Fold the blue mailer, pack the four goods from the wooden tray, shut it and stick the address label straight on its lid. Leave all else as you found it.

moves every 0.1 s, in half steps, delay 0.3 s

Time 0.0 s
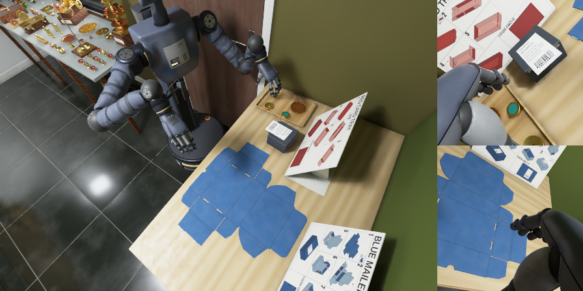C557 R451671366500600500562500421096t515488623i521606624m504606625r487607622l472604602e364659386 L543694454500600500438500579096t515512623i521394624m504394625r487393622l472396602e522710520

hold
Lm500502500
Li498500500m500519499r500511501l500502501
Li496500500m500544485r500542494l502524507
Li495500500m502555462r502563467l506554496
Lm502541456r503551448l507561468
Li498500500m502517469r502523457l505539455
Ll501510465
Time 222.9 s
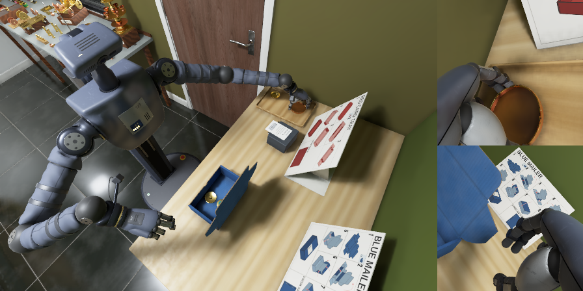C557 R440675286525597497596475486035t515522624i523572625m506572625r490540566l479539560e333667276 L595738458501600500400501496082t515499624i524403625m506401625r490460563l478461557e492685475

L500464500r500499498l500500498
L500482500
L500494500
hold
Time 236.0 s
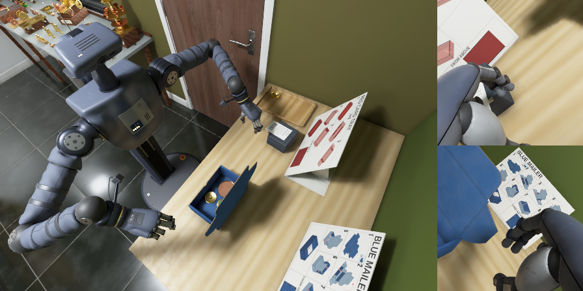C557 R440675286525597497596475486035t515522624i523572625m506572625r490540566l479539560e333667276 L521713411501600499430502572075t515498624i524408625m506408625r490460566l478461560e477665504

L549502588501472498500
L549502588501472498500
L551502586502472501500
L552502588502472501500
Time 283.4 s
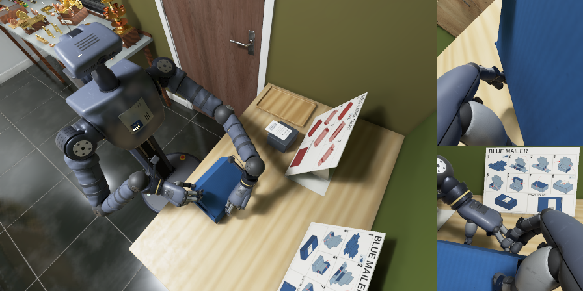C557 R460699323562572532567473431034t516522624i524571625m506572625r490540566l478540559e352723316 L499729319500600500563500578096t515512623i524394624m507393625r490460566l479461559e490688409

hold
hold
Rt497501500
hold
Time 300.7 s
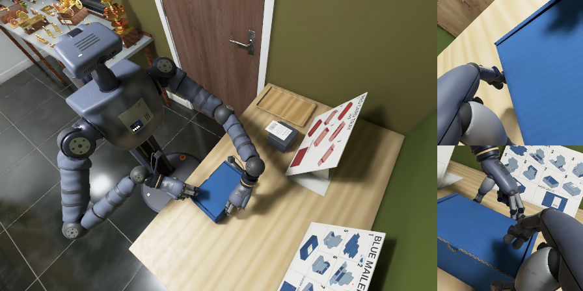C557 R451716331549586516577466447050t515514624i524579625m506579625r490540566l478540559e344701291 L499729319500600500563500578096t515512623i524394624m507393625r490460566l479461559e490688409

R524488478489468504500t500509500i500488500m500488500 L534442544486494501500t500483501i500517501m500512500e530494558
R525488479489466504500t500509500i500494500m500495500 L532468571479482503500t500484501i500516501m500512500
R524488481486466504500t500508501i500494500m500495500 L528486586475476505500t500486500i500514500m500512500
R524486481486466504500t501502499i499497499m500497499 L524492587475474505500t500486500i500513500m500512500
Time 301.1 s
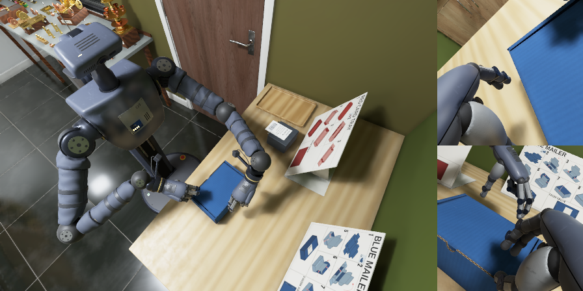C557 R454714329544588518585465461026t515526624i524566626m506566625r490540566l478540559e345695285 L504717320499600498566502575096t515510623i523396624m507394625r490460566l479461559e493682408

R524488478489466504500t502512495i498490497m500490496r500500498l501500498 L521496585475472505500t500486500i500513500m500512500
R524488478489466504500t501505499i500497499m500498499r499500500l501500500 L521496585475472505500t500488500i500512500m500512500
R522488479486466504500t501513496i499495498m500496498r500500498l500500499 L521496585475474505500t500497500i500505500m500512500
R524486481486466504500t502519493i499492497m499494497r500500497l500500498e529452480 L522496586475474505500t500498500i500504500m500510500
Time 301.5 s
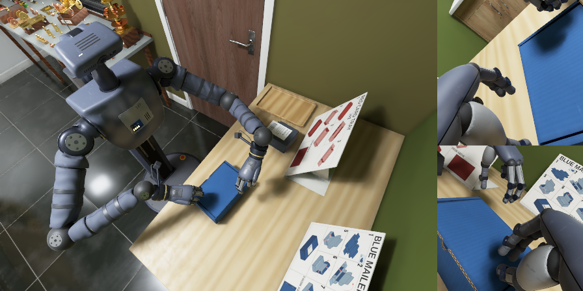C557 R459712324536591519593466488008t515535625i524558626m506558625r490540566l478540559e348684278 L510712336499598480553518583061t515490624i523417625m506411625r490460566l479461559e496690434

R524488481489466504500t499495502i501504501m500503502r500500501l500500501e534454484 L521498585475474505500t500498500m500505500
R522488479489466504500t500495502i500502501m500503502r500500501l500500501 L522498583475474505500m500503500
R522488479486466504500t499492503i500503501m501504502r500500502l500500502 L520496582475472505500t500493499i500503500m500504499
R524488481486466504500r500500501 L520496582475472502500t500499500i501500500m500501500
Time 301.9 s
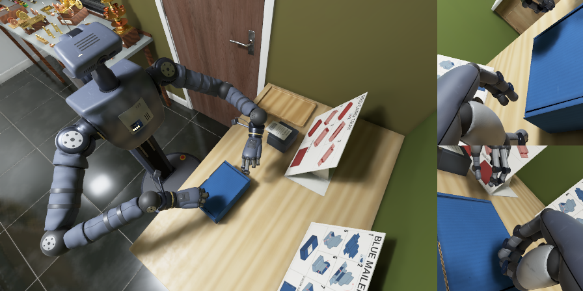C557 R464709319529594519594469515000t516545621i523553624m506553623r490540564l479540558e354673274 L515711354502592461534536587039t515481624i523427625m506426625r490460566l479461559e490696460

R523488482486466504500 L522498583475474502500t500492499i500504499m500504499r500499499l500499499
R523488482489468504500 L520500582475474505500t500502500i500499500m500499500r500499500l500499500
R517492486492476504500 L520500582475474505500l500500501
R510496491494484501500 L519498581475474505500t500504501i500497501m500498501
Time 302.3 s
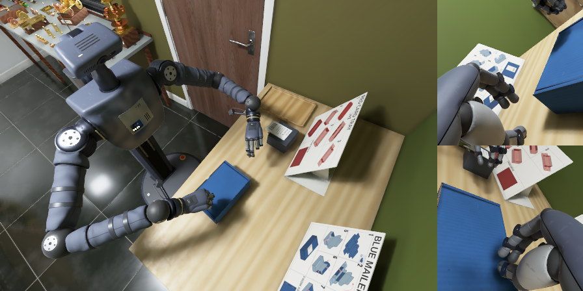C557 R469707315521596516587474541003t515538624i523556625m507556625r490540565l478539559e363667272 L520709372509583445515553583031t515476624i524430625m506430625r490460566l479461559e479697482

R504496495497492500500 L520498582475472505500
L519500581475472505500e417538509
L519500581475474505500e420538499
L519500581475474505500e425538487
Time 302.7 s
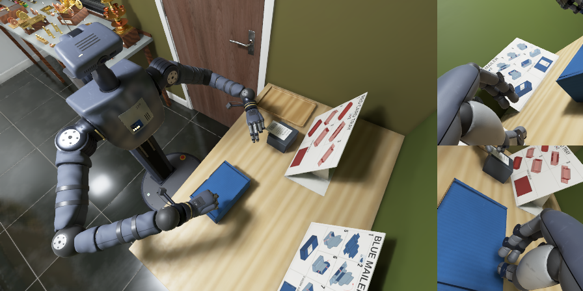C557 R473705312516598513578479558005t515537625i523556625m507557625r490540566l478539559e370667273 L525708390519572433497569573033t515477624i524429625m506429625r490459566l479461560e462702494

L520500579475472505500e429536480
L520502579475472505500e438534474
L521508578473474504500e447536467
L522522570476476504500
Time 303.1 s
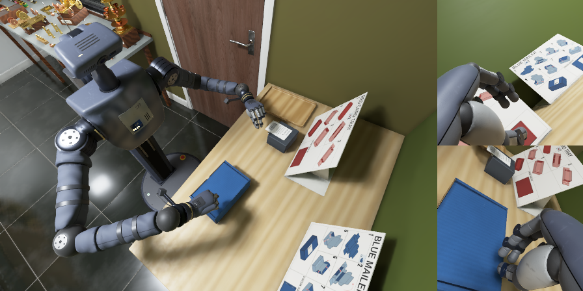C557 R473705311516598513578479559005t515537625i523556625m507557625r490540566l478539559e370667273 L530707408532559426481581556034t515477625i524428626m506429625r490459566l479461560e444710494

L525552542483482502500
L525576510492490501500
L518568494
L509546492
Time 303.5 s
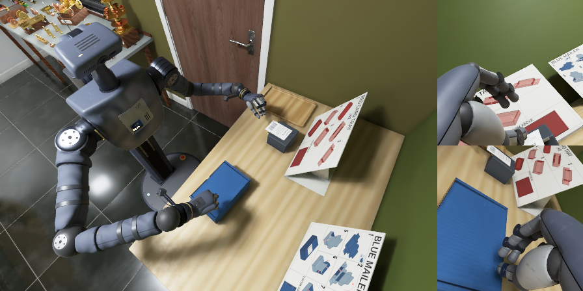C557 R473705311516598513578479559005t515537625i523556625m507557625r490540566l478539559e370667273 L535708425545546423469589534034t515477625i524428626m506429625r490459566l479461560e432717487

L504522495500500500500
hold
hold
hold
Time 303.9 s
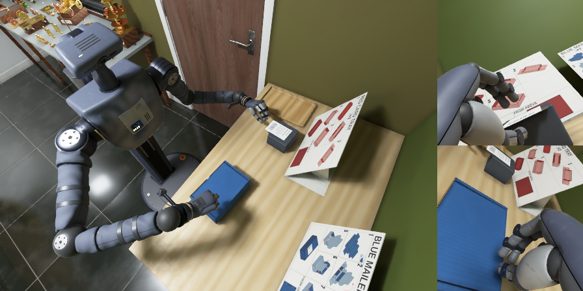C557 R473705311516598513578480559005t515537625i523556625m507557625r490540566l478539559e370667273 L539722425548543424467590529034t515477625i524428626m506429625r490459566l479461560e433723477

L508500491e507496504
L517502483
L528502476
L531504472
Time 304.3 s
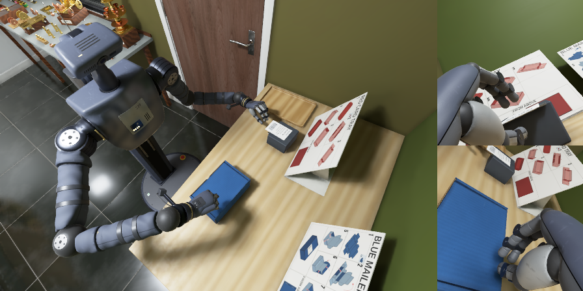C557 R473705311516598513578480559005t515537625i523556625m507557625r490540566l478539559e370667273 L540723425548543424467590529034t515477625i524428626m506429625r490459566l479461560e433723477

L529502475
L522500479
L512500489
hold
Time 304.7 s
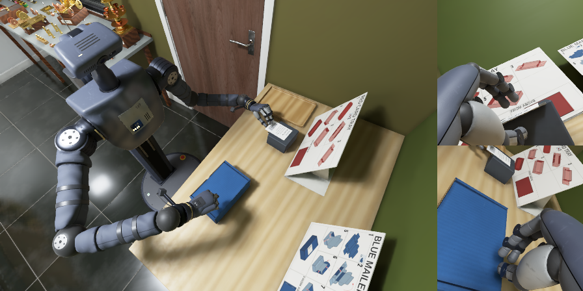C557 R473705311516598513578480559005t515537625i523556625m507557625r490540566l478539559e370667273 L546723420548542423467590529034t515477625i524428626m506429625r490459566l479461560e438723474

hold
Lt500494500i500505500m500504500
Li500506500m500505500
Lt500494500i500506500m500505500
Lt500495500i500506500m500505500
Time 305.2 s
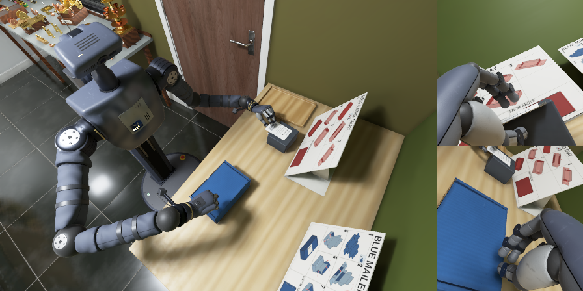C557 R473705311516598513578479559005t515537625i523556625m507557625r490540566l478539559e370667273 L548723418548543424467590529034t515477625i524429626m506429625r490459566l479461560e441724472

Lt500496500i500506500m500505500
Lt500496500i500506500m500505500
Lt500495500i500506500m500505500
Lt500495500i500506500m500505500
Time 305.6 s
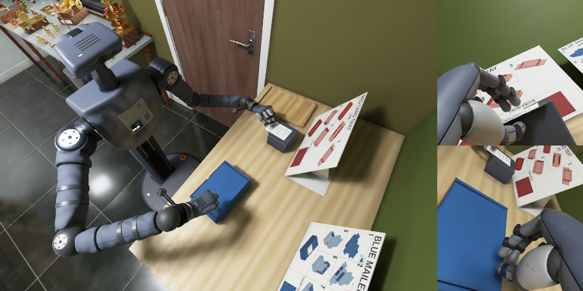C557 R473705311516598513578479559005t515537625i523556625m507557625r490540566l478539559e370667273 L548723418548543424467590529019t515470625i524437626m506436626r490459566l479461560e441724472

Lt500495500i500507500m500506500
Lt500495500i500507500m500506500
Lt500495500m500506500
Lt500497499m500503499
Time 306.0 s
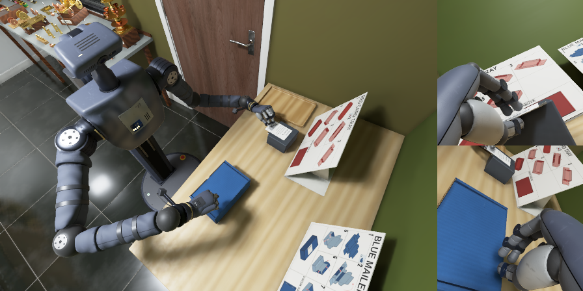C557 R473705311516598513578479559005t515537625i523556625m507557625r490540566l478539559e370667273 L548723418548543424467590529006t515464625i524444626m506442626r490459566l479461560e441724472

Lt500494498i499504498r500500499l500500499
Lt501490496i498506497m499504497r500500497l501500497
L500500500t501489496m499505497
L500492500t501491497i498506498r500500497l501499497
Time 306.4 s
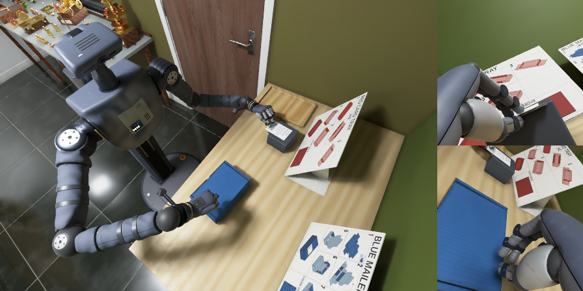C557 R473705311516598513578479559005t515537625i523556625m507557625r490540566l478539559e370667273 L548723418548542424467590529000t515462625i524448626m507446626r490459566l479461560e441724472

L501482498i498507498r500500497l501500497
L503468500
L503456500r500500497l500500498
L504448498e508484530
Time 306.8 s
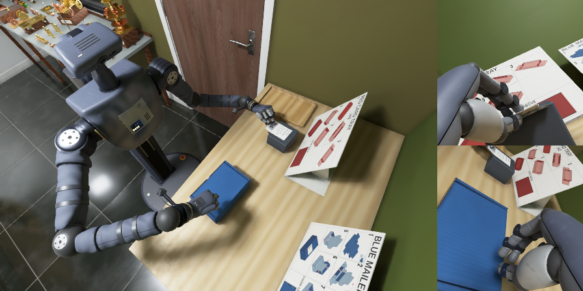C557 R473705311516598513578479559005t515537625i523556625m507557625r490540566l478539559e370667273 L548722417548542424467590529000t515460624i524448626m506447625r490459563l479461556e441723473

L503442497t501491497m500503499r499500497l500500498
L504438495
L504440495r500499498l500499498
L504452495
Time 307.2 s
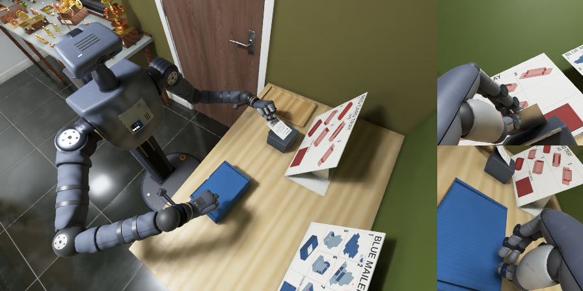C557 R473705311516598513578479559005t515537625i523556625m507557625r490540566l478539559e370667273 L549712417548543424467590530000t515460624i524449626m506448625r491459559l479461554e443721477

L503468497
L501484498r499499499l500499499
hold
hold
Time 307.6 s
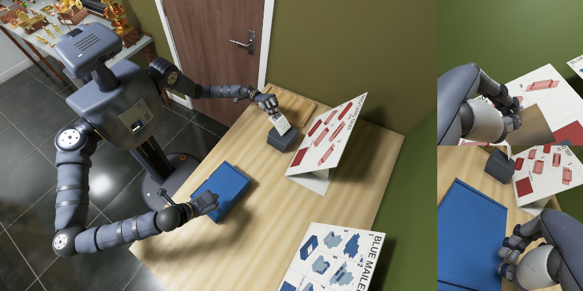C557 R473705311516598513578479559005t515537625i523556625m507557625r490540566l478539559e370667273 L549701416548543424467590530000t515460624i524449626m506447625r490459557l479460552e446717482

L491500492r500499499l500499500
R498500499 L478500479499498502500
L462500461e475504505
L450500448e472504505
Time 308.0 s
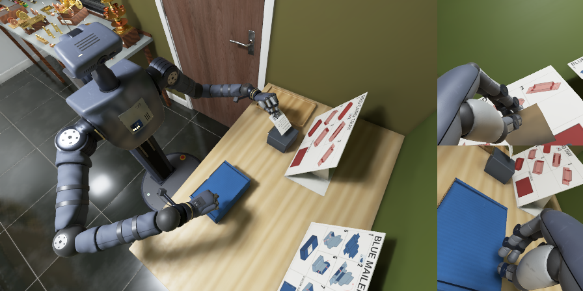C557 R473705311516598513578480559005t515537625i523556625m507557625r490540566l478539559e370667273 L550700416548543424467590529000t515460624i524449626m506447625r490458556l478459551e447717483

L442502441499498502500e469506503
L442500439e472504503
L442500439497500500500e478502505
L442500439497500500500e482498506
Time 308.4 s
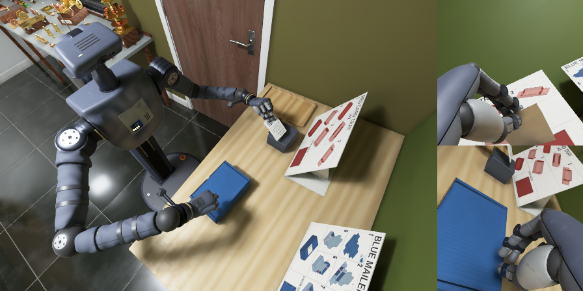C557 R472705311516598513578479559005t515537625i523556625m507557625r490540566l478539559e370667273 L541700407549543424466590529000t515460624i524449626m506447625r490457556l478458551e442718484

L442500439499498502500e490496509
L442500439499498502500e504490517
L442500439e521482522
L442500439499500502500e535478521
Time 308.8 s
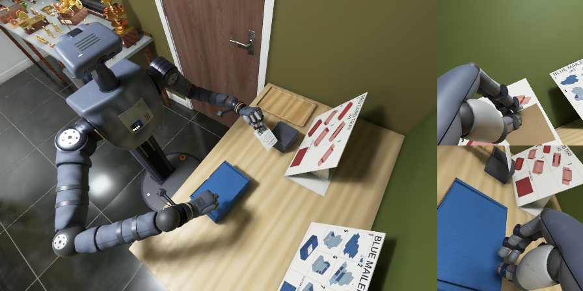C557 R473705311516598513578480559005t515537625i523556625m507557625r490540566l478539559e370667273 L528700393549542424465590527000t515460624i524449626m506447625r490457556l478458551e437718485

L442498439497500503500e541482510
L442500439e537492497
L442500439499498502500e527506481
L442500439e515518466
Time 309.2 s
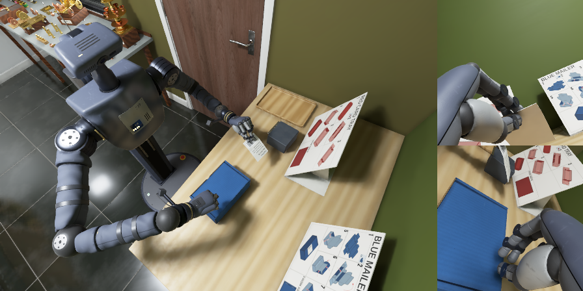C557 R473705311516598513578480559005t515537625i523556625m507557625r490540566l478539559e370667273 L515700380550542424464590525000t515460624i524449626m506447625r490457556l478458551e441714489

L442500439499500502500e505526457
L442500439497500500500e495532449
L442500439497498500500e488534443
L442500439499498502500e480534439
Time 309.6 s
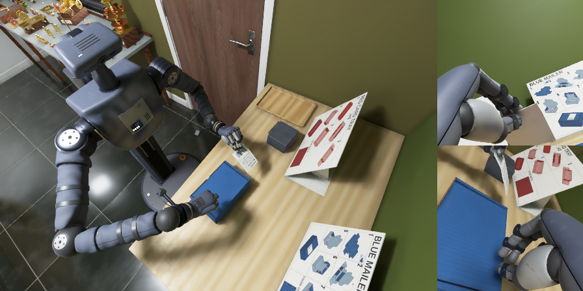C557 R472705311516598513578480559005t515537625i523556625m507557625r490540566l478539559e370667273 L502700366550542424462589524000t515460624i524449626m506447625r490457556l478458551e447715485

L440500437497500503500e473532436
L439500439e468530435
L441500440499500502500e464526434
L445502441499498502500
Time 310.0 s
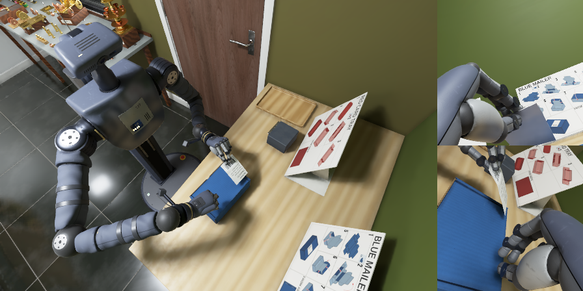C557 R473705311516598513578480559005t515537625i523556625m507557625r490540566l478539559e370667273 L489700352551541424461589522000t515460624i524449626m506447625r490457556l478458551e444723473

L449508445
L458516457499500502500e481508461
L475522477e504502485
L492526494e514498502
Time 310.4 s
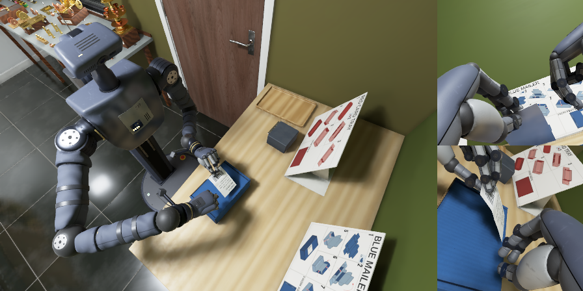C557 R472705311516598513578480559005t515537625i523556625m507557625r490540566l478539559e370667273 L477701339551541424460589520000t515460624i524449626m506447625r490457556l478458551e436729459

L500518500
hold
hold
L503508500500502500500
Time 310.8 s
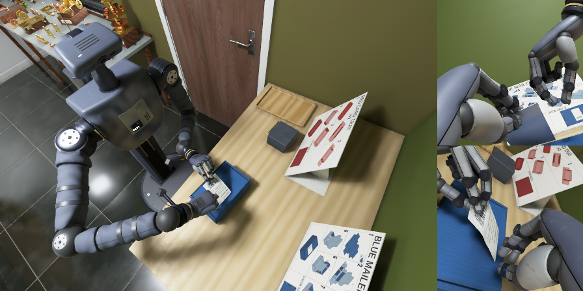C557 R473705311516598513578480559005t515537625i523556625m507557625r490540566l478539559e370667273 L472706335551540424459589520000t515460624i524449626m506447625r490457556l478458551e435730454

L504516501
L498522506500502500500
R502500501 L490528509
R509504510 L487532510
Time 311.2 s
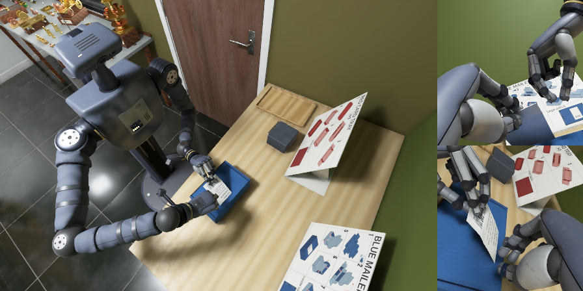C557 R472705311516598513578479559005t515537625i523556625m507557625r490540566l478539559e370667273 L473707335550540424459589520000t515460624i524449626m506447625r490457556l478458551e435730454

R522510524 L490532509
R540520539e544504510 L495530506
R554528550e558510517 L496526505
R550536547e554514519 L497516503
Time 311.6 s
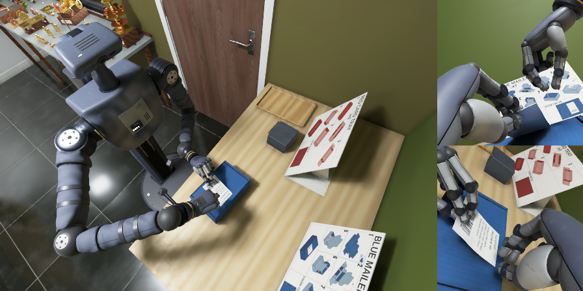C557 R474706313516598513578479559005t515537625i523556625m507557625r490540566l478539559e371667273 L471713336550540423460589521000t515460624i524449626m506447625r490457556l478458551e434729458

R534542534
R517542517498500499500
R503538505
R499534502
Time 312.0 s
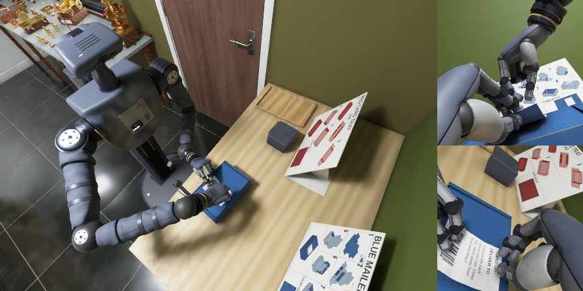C557 R484713322515598513578480559005t515537625i523556625m507557625r490540566l478540559e382669277 L470718337550540423459589521000t515460624i524449626m506447625r490457556l478458551e435729459

R500526500
R500516500
hold
Rt500498500
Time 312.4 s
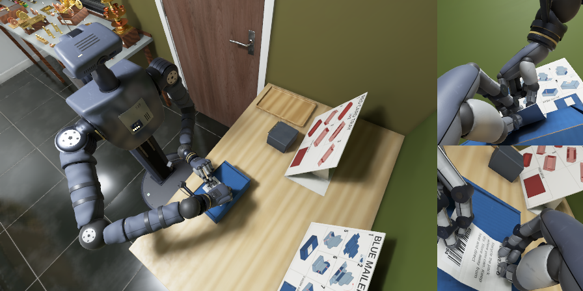C557 R485720324516598513578479559004t515538624i523556625m507557625r490540566l478539559e385673279 L470718337550540423459589521000t515460624i524450626m506447625r490457556l478458551e435729459

Rt499497500
Rt499496501
hold
Rt499495502
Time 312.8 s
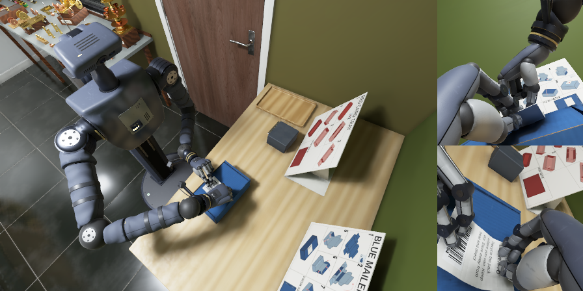C557 R485720323516598512578479559002t516539624i523556625m507557625r490540566l478540559e385674279 L470718337550540423460589521000t515460624i524449626m506447625r490457556l478458551e435729459

Rt499494502 L503500500
hold
Rt499494502
Rt499493502
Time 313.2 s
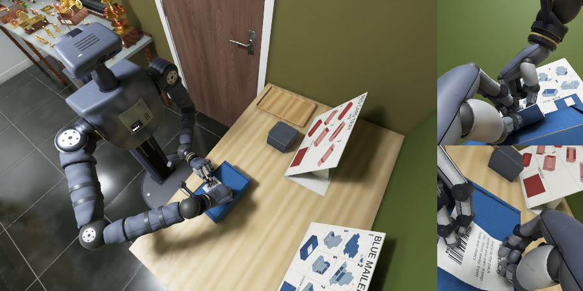C557 R485720324516598512578479559002t516539624i523556625m507557625r490540566l478539559e385674279 L470718337550540423460589521000t515460624i524449626m506447625r490457556l478458551e435729459

hold
Lt500496499i499503499m500502499
Rt498492502 Lt499500500i500501500m500501500
Lt500502500i500498500m500498500
Rt498491502 Lt500503500i500497500m500497500
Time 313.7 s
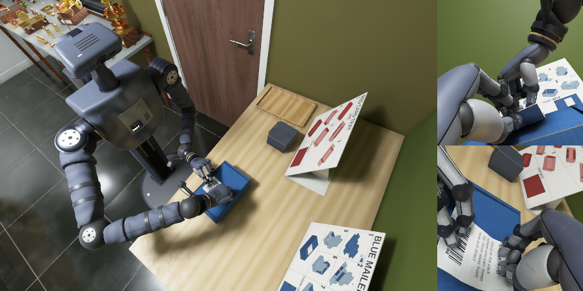C557 R485720324517598513578479559003t515539624i523556625m507557625r490540566l478539559e385674279 L470717337550540423460589521000t515460624i524449626m506447625r490457556l478458551e435729459

Lt500504500i501493501m500495500
Lt500508500i501487500m500492500r500501502l500501501
Lt500510500i500486500m500493500r500503503l501502505
Rt499491502 Lt500509499i500492498m500495500r500502506l500501503
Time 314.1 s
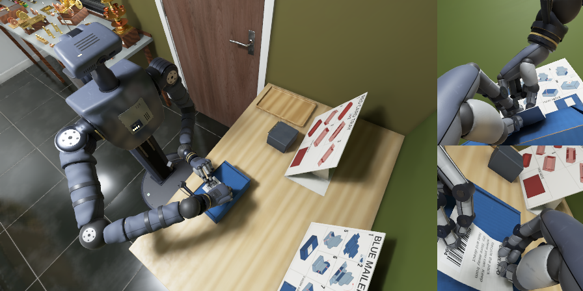C557 R486720324517598513578479559003t515538624i523556625m507557625r490540566l478539559e385674279 L470717337550540423460589521000t515462624i523450626m506446625r490457556l478458551e435729459

Lt500506499i500496499r500501504l501501505
Rt498490502 Ll501501504
Lr500500502
L498500499r500500502l500501502
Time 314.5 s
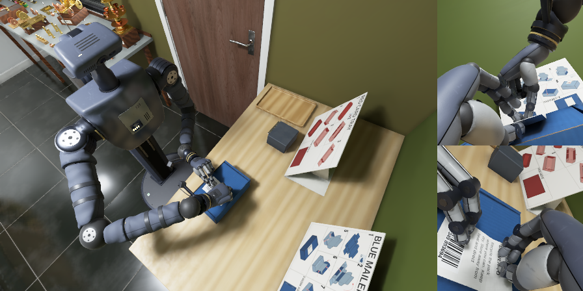C557 R486720324517598513578479559004t515538624i523556625m507557625r490540566l478540559e385674279 L470718337550540423460589521020t515472624i523438625m506438625r490460560l478460555e435729459

L498498499t500502501r500500502
L500498500t501501501r500500502l500500501
Rt498490501 Lr500500502
Lt502499501r500500502
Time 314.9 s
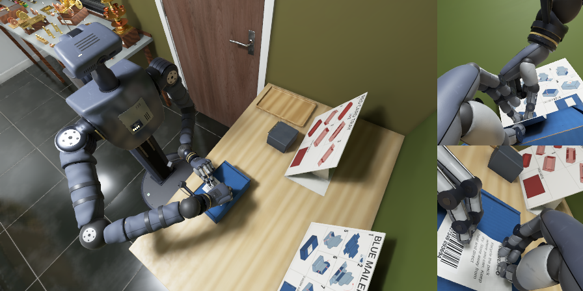C557 R486720324517598513578479559004t515537624i523556625m507557625r490540566l478539559e385674279 L470717337550540423460589520022t515473623i524437625m506437625r490460563l479461558e435729459

Rt498490502 L501500498t501498500
Lt501498500
Lt501498500
hold
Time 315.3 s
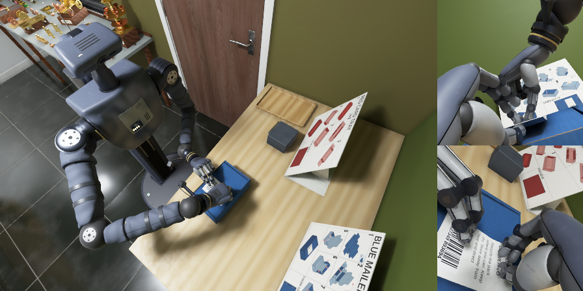C557 R486720324517598513578479559004t515537624i523556625m507557625r490540566l478539559e385674279 L470717337550540423459589521023t515474624i524437625m506437625r490460565l478461559e435729459

Rt498490502 Lt501499500
hold
hold
L500500497
